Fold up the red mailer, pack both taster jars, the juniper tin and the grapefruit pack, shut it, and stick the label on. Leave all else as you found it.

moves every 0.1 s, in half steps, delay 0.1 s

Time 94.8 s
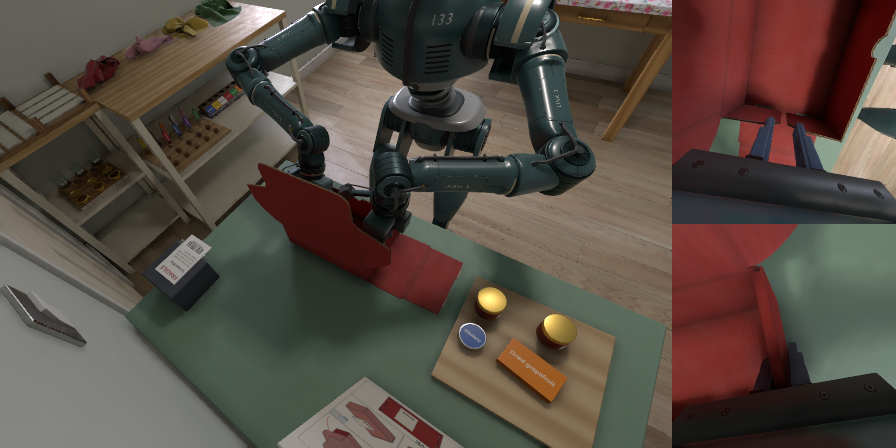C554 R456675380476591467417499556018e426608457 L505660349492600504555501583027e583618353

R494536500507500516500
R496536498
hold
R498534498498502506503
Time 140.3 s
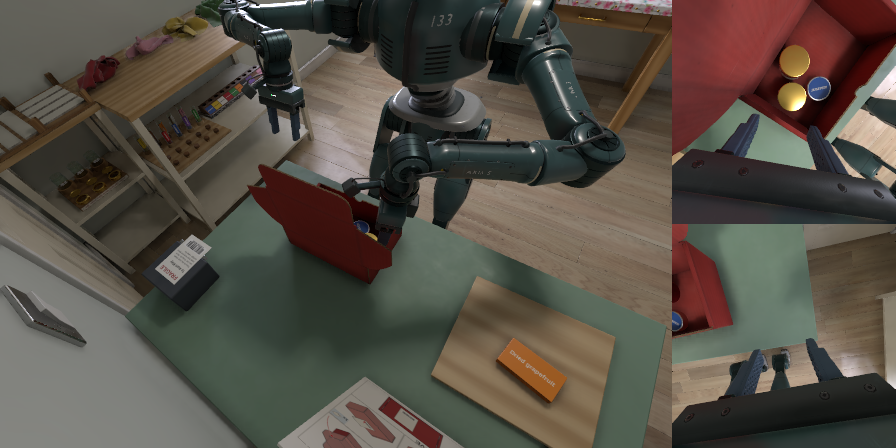C554 R448641426489598483417500556060e418594501 L505650348480598505521499598067e590610351

L540502467500440500500
L538500465500440500500
L540500465500440498503
L540500465500440498500
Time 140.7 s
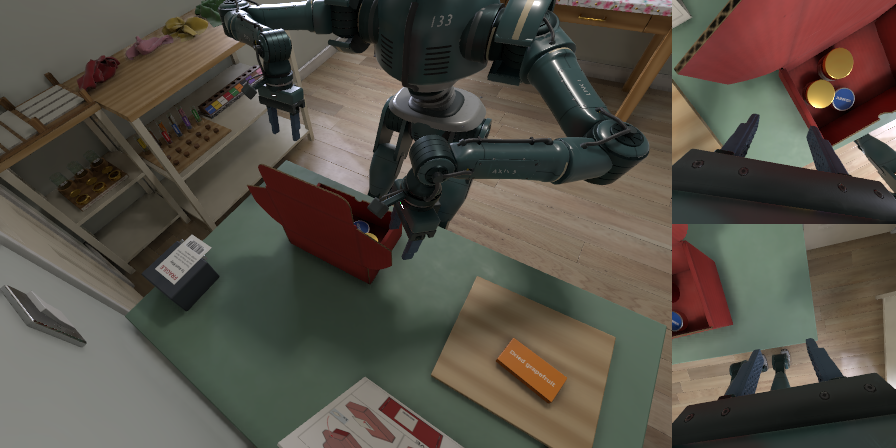C554 R448641426489598483417500556060e418594501 L514650340479598494471499596067e598610352

L541500463500440500500
L541500461500440500500
L543500457500440500503
L546500450500440500500
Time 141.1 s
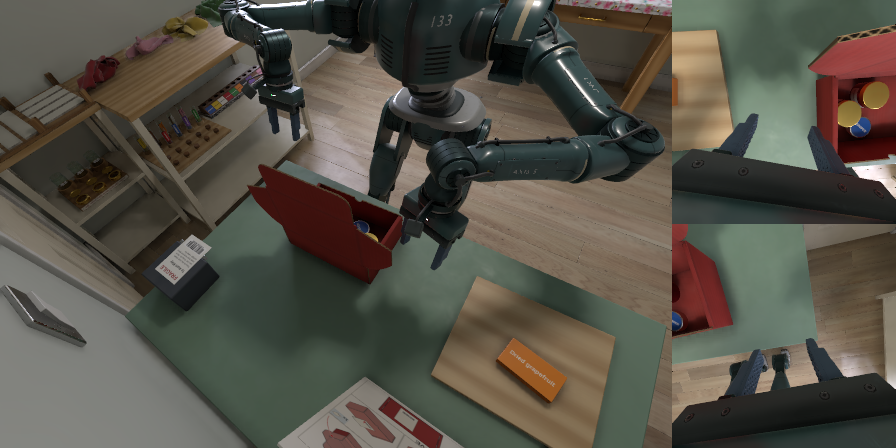C554 R448641426489598483417500556060e418594501 L523650332484598486433499574073e604610352

L550502446500440500500e524490504
L552500442500440500500
L554500438500440500500
L553500436500440500500
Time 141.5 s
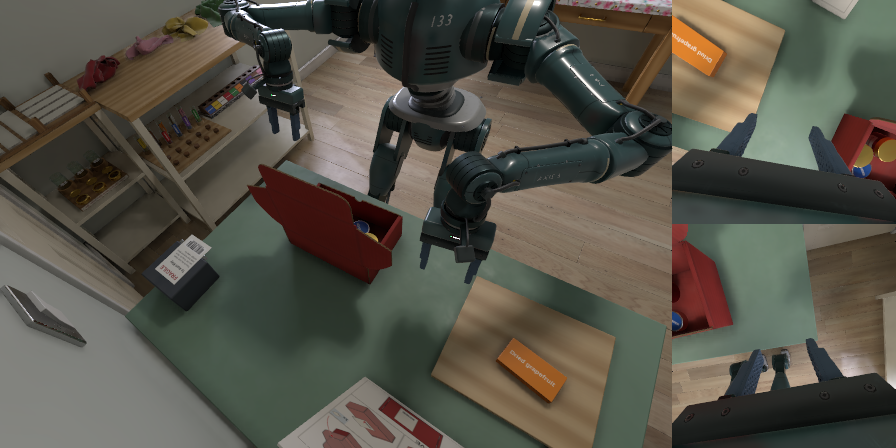C554 R448641426488598483417500556060e418594501 L534650320491598481407499537073e609608353

L553500436500440498503
L553500436500440498500
L553500434500440500504
L555500434500440500500
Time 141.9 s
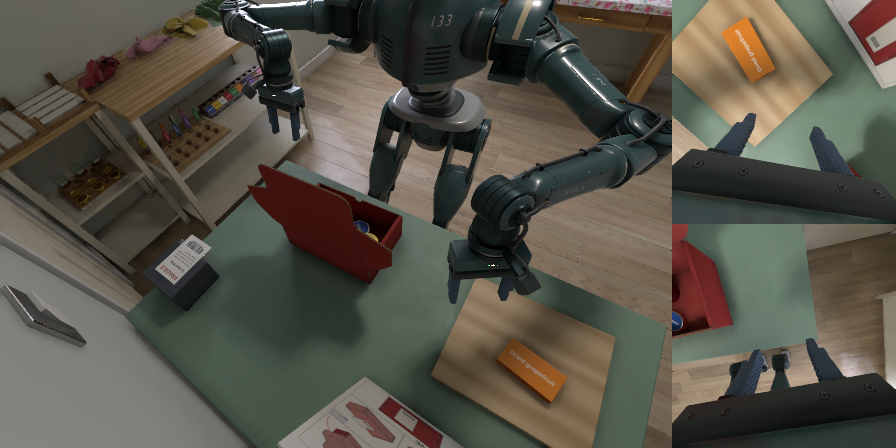C554 R448641426489598483417500556060e418594501 L546650306501598479400499494077e610608354

L555500434500442500500
L555502434498442498500
L553508436498442498500
L544526447500454500500e478500496
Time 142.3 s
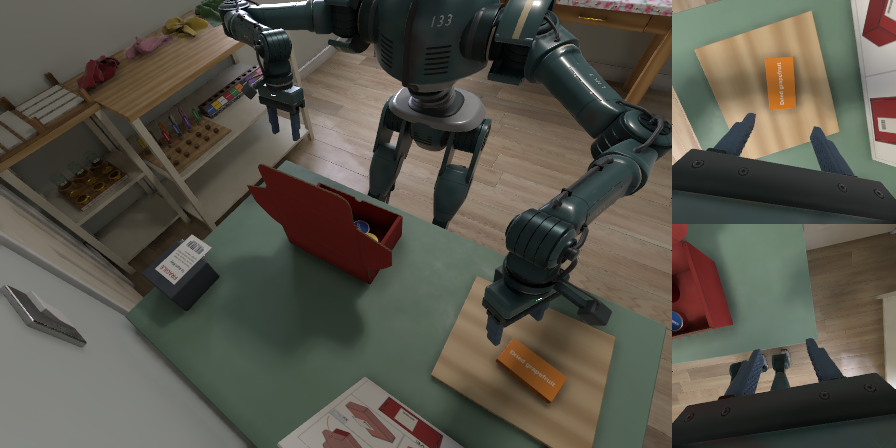C554 R448641426488598483417500556060e418594501 L558650292510598482413500452077e607607353

L533540459500470500500e482504497
L518530479498484500500e492506499
L508510493e500500498
Le504498500
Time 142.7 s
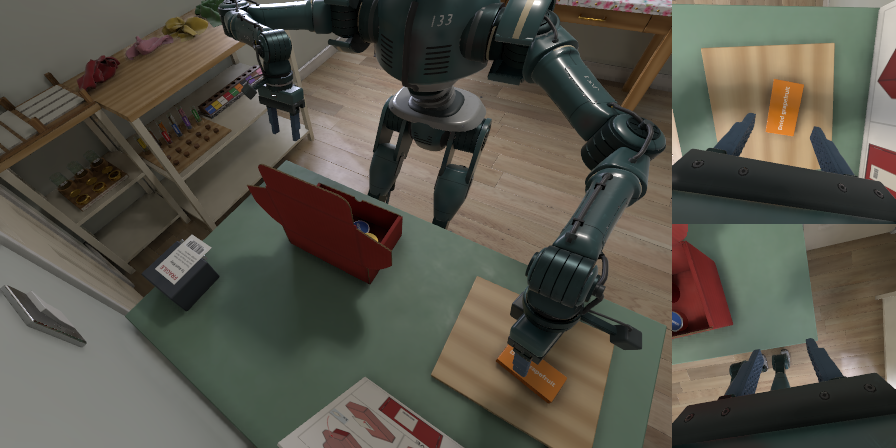C554 R448641426488598483417500556060e418594501 L564656285513598484424499435077e603608352

hold
L500506498
L504532494500496500500
L505558490500492500500
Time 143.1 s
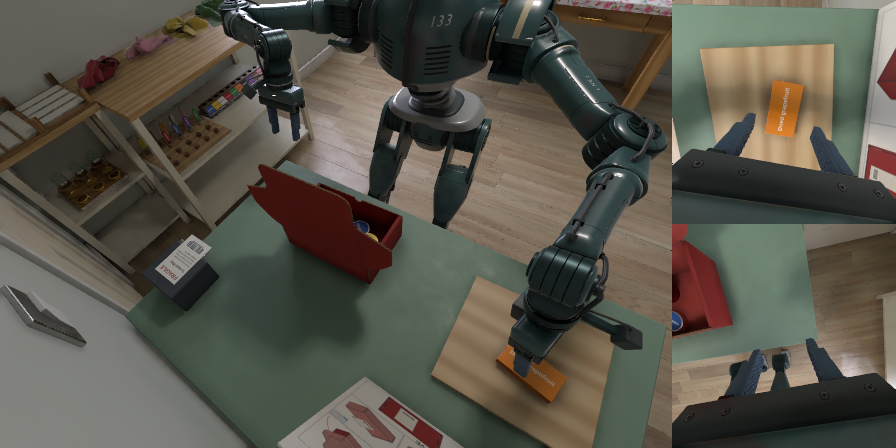C554 R448641426489598483417500556060e418594501 L564657285513598483424499435077e604608352

L507564489
L505552492
L507544491
L506540494
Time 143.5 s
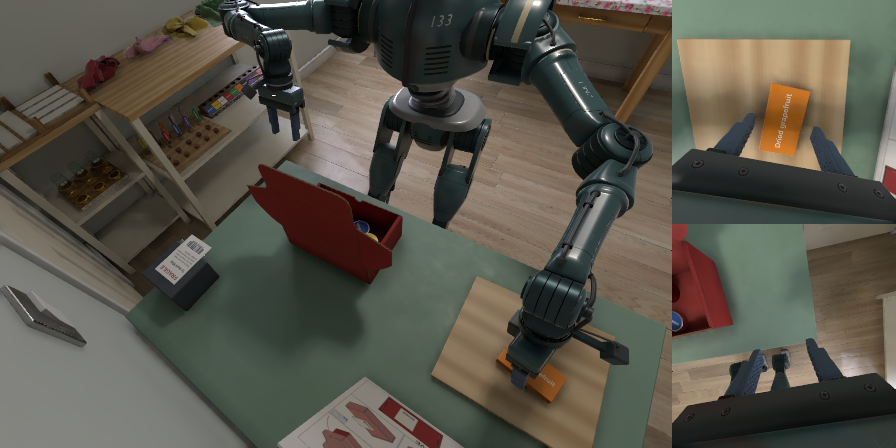C554 R448641426488598483417500556060e418594501 L565669283513598484426499432077e602613352

L502526496
hold
L502500500
hold
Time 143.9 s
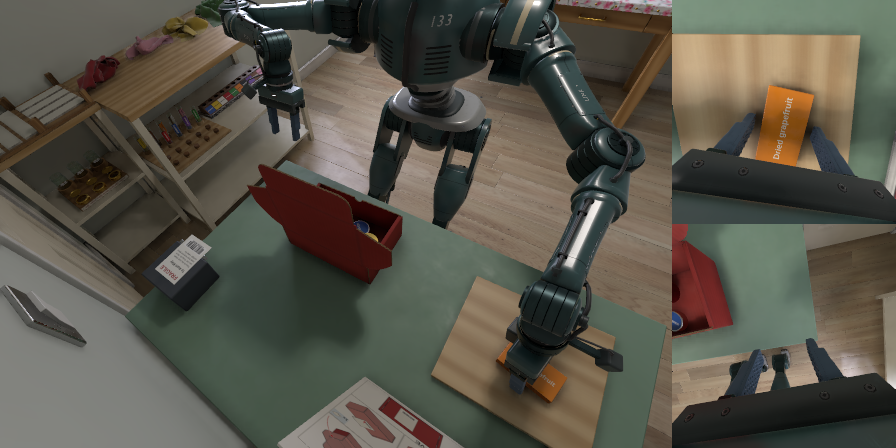C554 R448641426489598483417500556060e418594501 L566674282513598484426499433077e600615353

hold
hold
L500500500500500500473
hold
hold
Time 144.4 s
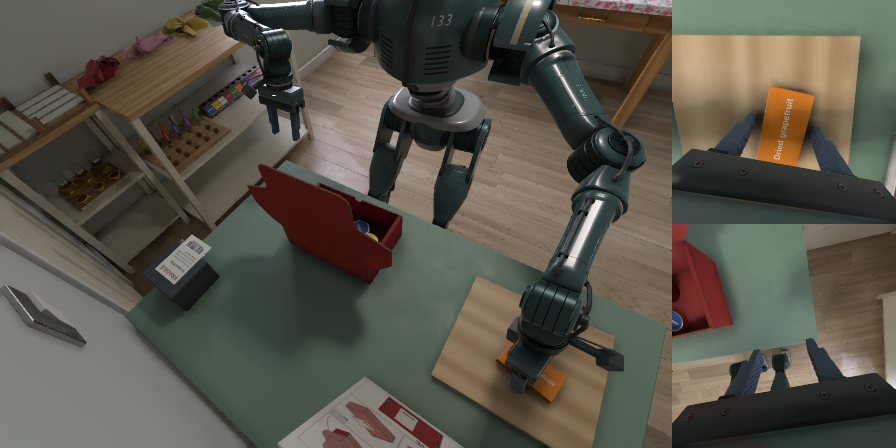C554 R448641426489598483417500556060e418594501 L566674282513598484426499433076e601615353

hold
hold
hold
L498480500
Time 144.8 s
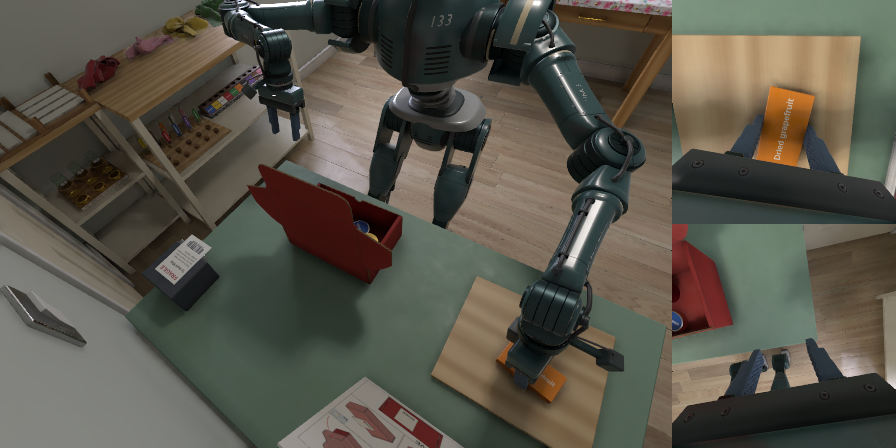C554 R448641426489598483417500556060e418594501 L566674282513598484426499433054e601615353

L498446500
L495416508500502500500
L484402527500508500500
L468416555500518500500e532468500
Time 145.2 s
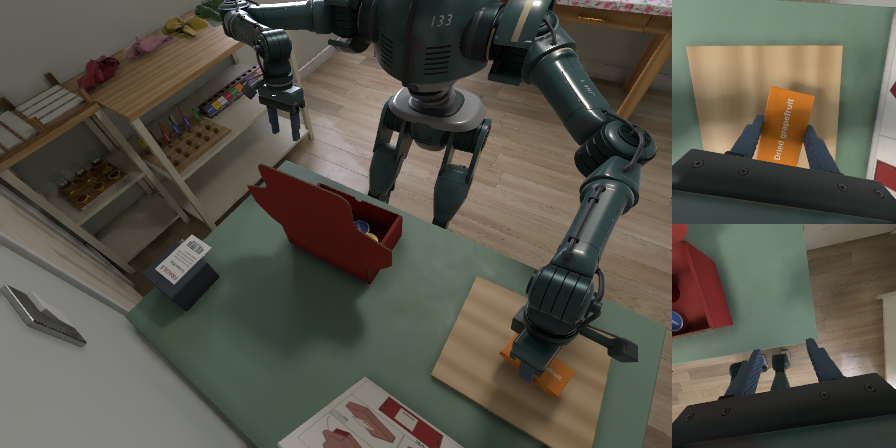C554 R448641426489598483417500556060e418594501 L565662283513598484425499434054e602611352

L450450582502528498500
L439482601502534498500
L434498607502536500500
L434502609502536500500
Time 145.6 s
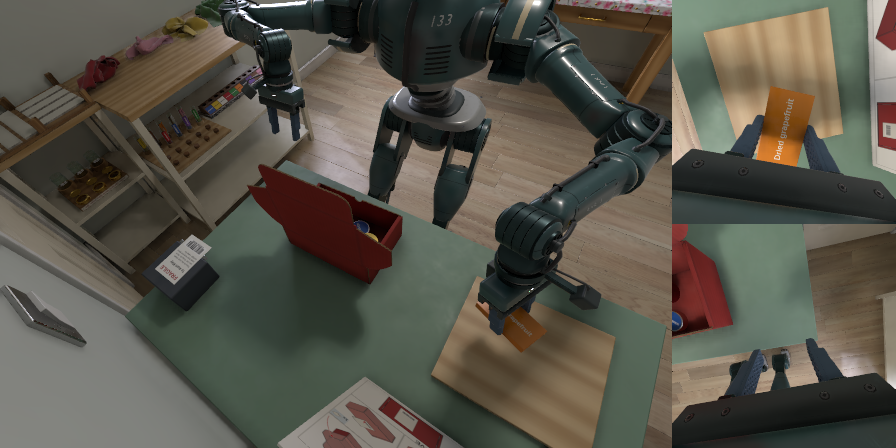C554 R448641426489598483417500556060e418594501 L556652298511598481415499448054e609608353

L434502607502536500500
L432502607502536500500e488502497
L432502607502536502500
L425502604502536500500
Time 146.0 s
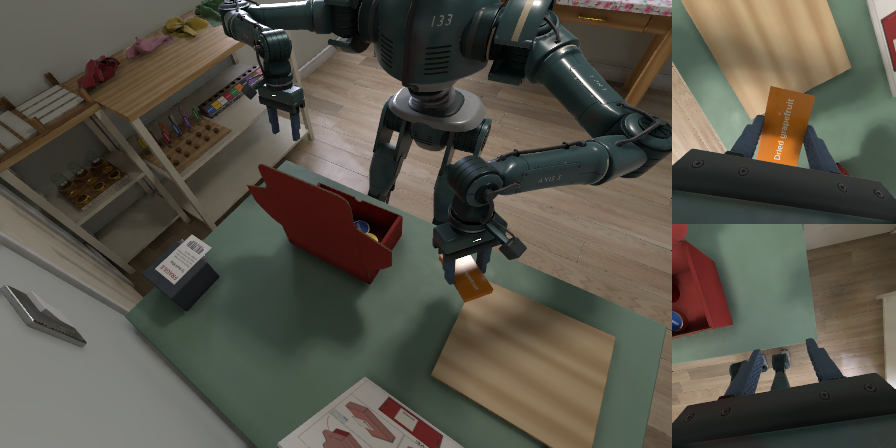C554 R448641426489598483417500556060e418594501 L540652323505598479403499475054e610610354

L419502598502536500500
L410500587502536500500
L403500575502536500500
L397500568500536500500e408504497
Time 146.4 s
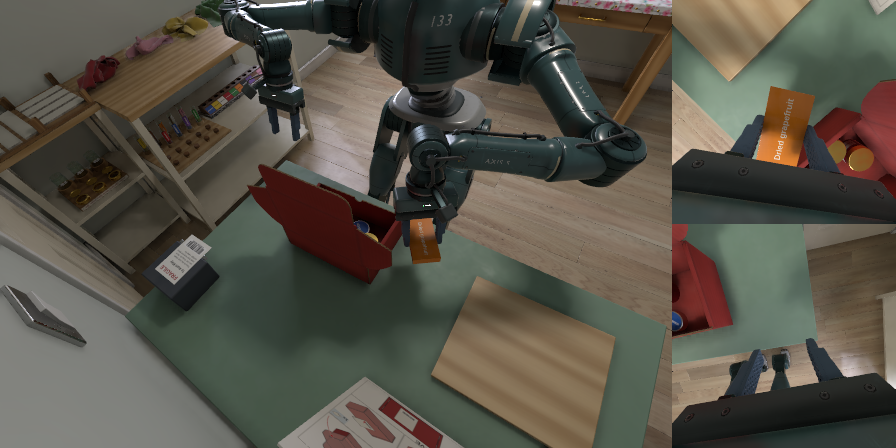C554 R448641426488598483417500556060e418594501 L522652343499598479400500501054e599612352

L394500564500536502500e406496501
L394500562500536502500
L392500562500536500500
L390500562500534500500
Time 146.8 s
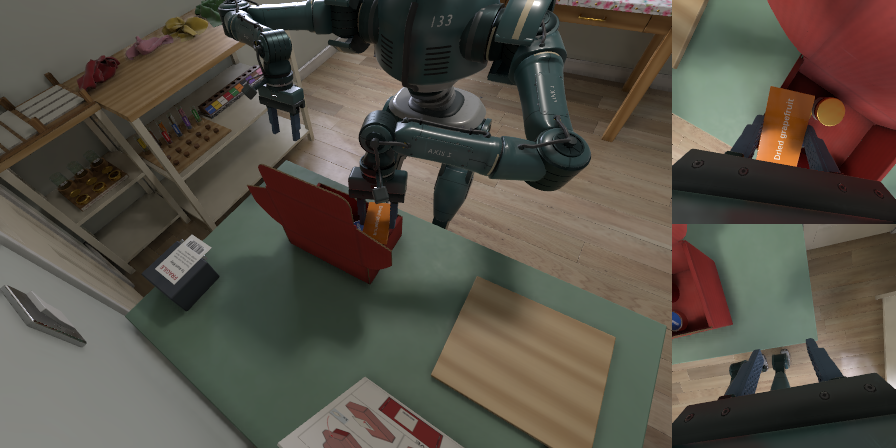C554 R448641426488598483417500556060e418594501 L500652357494598480404500528054e578612352

L392500562500534502500
L400500557500534502500
L413500550500530502500e424488534
L438500535500520502500
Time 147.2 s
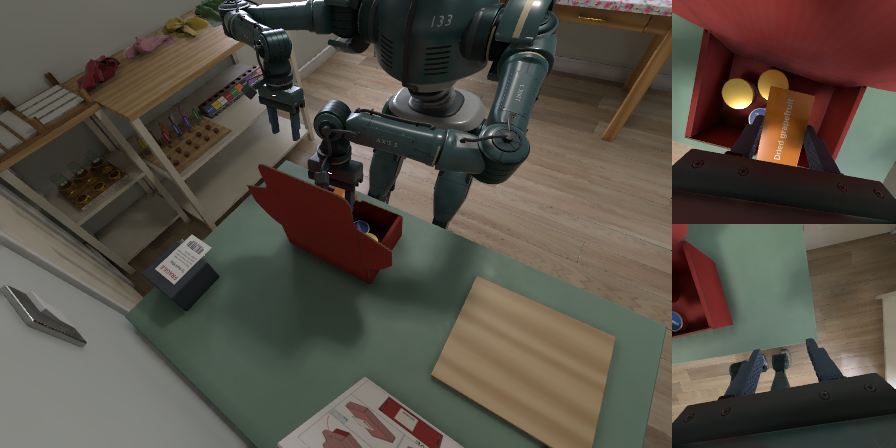C554 R448641426488598483417500556060e418594501 L480652368490598482412500548054e557611359

L471498516
hold
hold
L502500498500500500500
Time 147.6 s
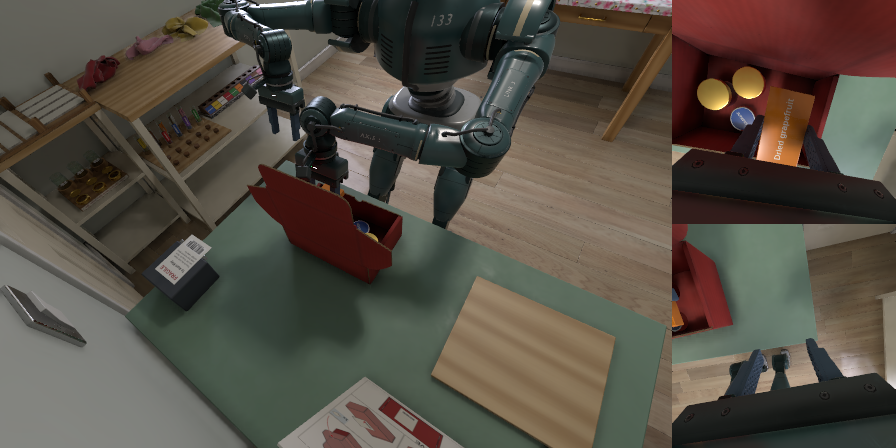C554 R448641426488598483417500556060e418594501 L472652373488598483417499556054e550610362

L498524494
L491562487
L489588487
L493590492
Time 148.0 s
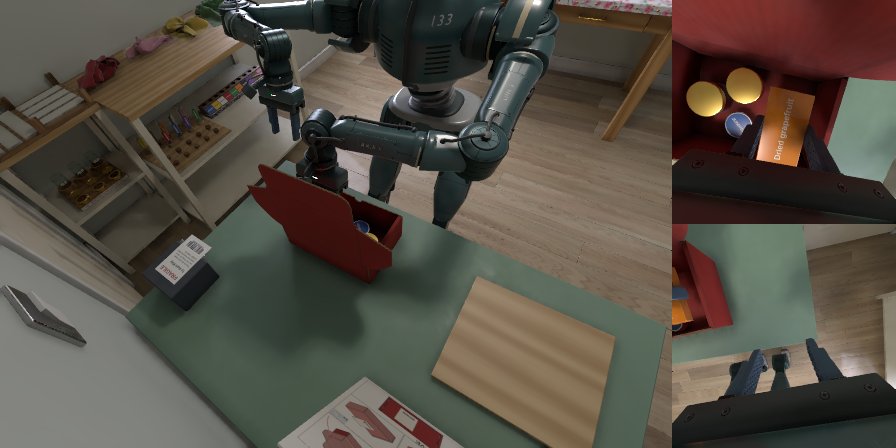C554 R448641426488598483417500556060e418594501 L471660371488598483417499556054e550613363

L498576498
L500558500
L500536500500500500511
L500516500
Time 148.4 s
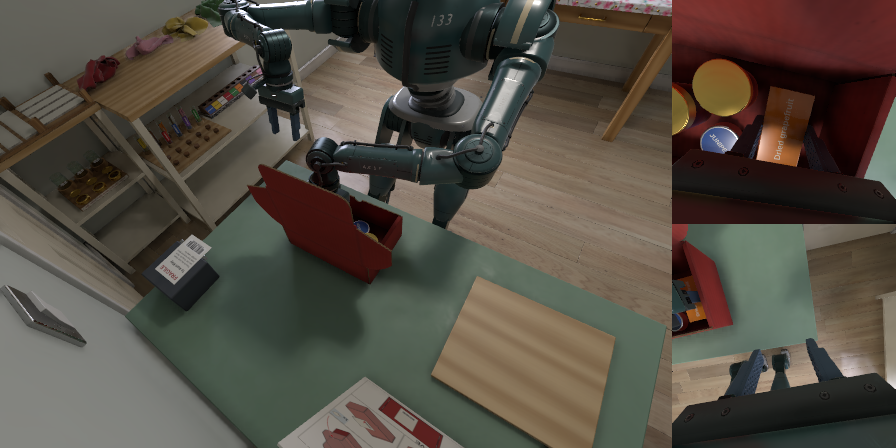C554 R448641426488598483417500556060e418594501 L470675370488598483417499556055e551621365

hold
hold
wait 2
L500464500e499476492
L502424502e499458486
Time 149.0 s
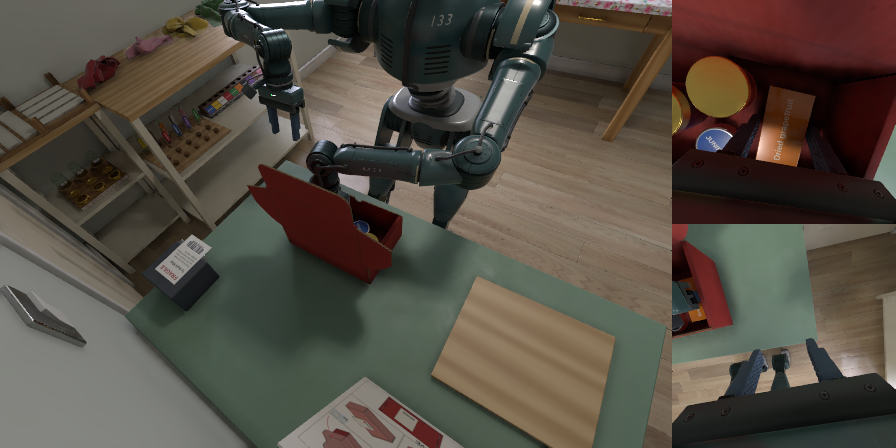C554 R448641426489598483417500556060e418594501 L470676370488598483417500556065e551622365

L506394506500502502500e501450484
L518386505500504502497e511448481
L545398483498516506500
R500500496498498500497 L569420461499528508495
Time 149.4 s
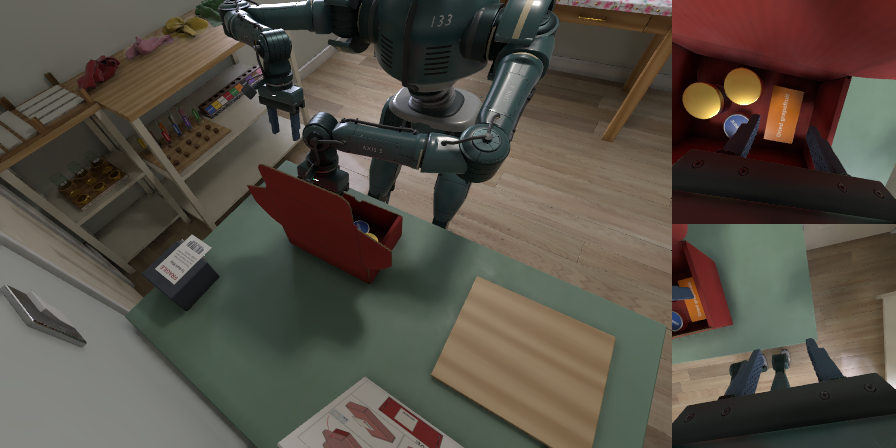C554 R448641426489598483417500556060e418594501 L472656371487598483418499557064e552612362

R493494480494484498500 L588440443499536512500
R483484463490468497496 L594452437499542514497
R476480448484454497500 L595460435499542514500
R473478438482446497496 L597460435499542514496
